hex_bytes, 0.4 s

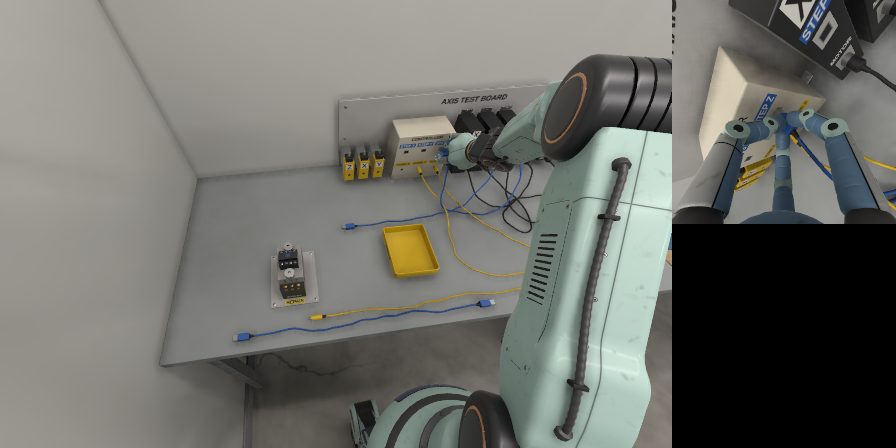R 334 563 684, -13 64 76, 8 77 -64, 6, tips 0 -6 144, 12 5 146, -13 6 146. Base. Head -8 54. Camera 1542, 0 81 59, 100 0 0

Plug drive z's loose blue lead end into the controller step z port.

8067FA7FF800800800E078008897A675979071A8B578670D800800800800800
